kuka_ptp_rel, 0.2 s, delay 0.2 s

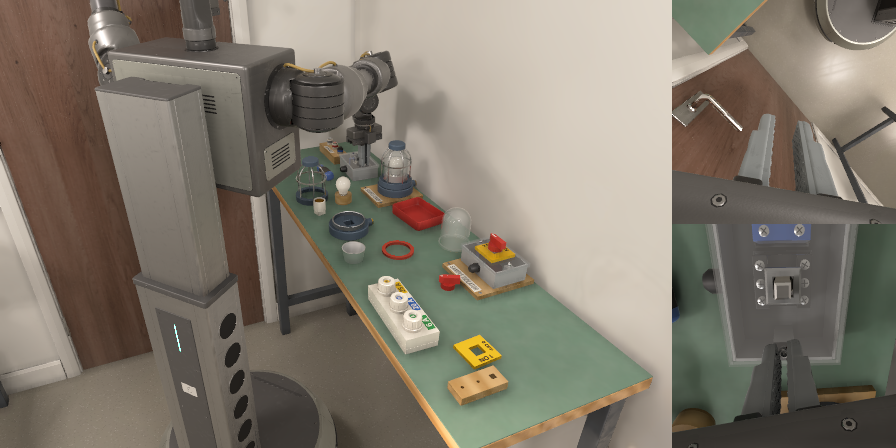R joints 87 -1 -111 43 -73 12 79, 644 -106 912, 0 -1 -100, 85 -53 1, 7. L joints 155 37 -128 114 -79 47 -119, 419 311 1300, 0 0 -100, -100 5 0, 17. Torso joints 804. Base. Camera -800 -748 1585, 77 40 -50, 45 -89 -2

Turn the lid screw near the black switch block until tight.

R: PTP_REL {A1 -0.93, A2 0.30, A3 3.54, A4 -0.97, A5 -2.18, A6 -2.84, A7 -1.90}
R: GRIP(0.0)
L: PTP_REL {A1 0.16, A2 0.10, A3 0.05, A4 0.17, A5 -0.04, A6 0.05, A7 0.08}
